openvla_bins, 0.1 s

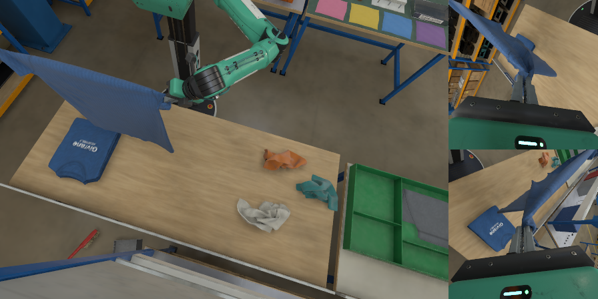R -802 -343 805, 59 47 66, 60 30 -74, 4. L -187 -169 776, -70 9 71, 71 10 70, 4. Base. Camera 2123, 8 -37 -93

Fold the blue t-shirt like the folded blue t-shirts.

129 128 128 128 128 128 11 129 128 128 128 128 128 0 135 151 128
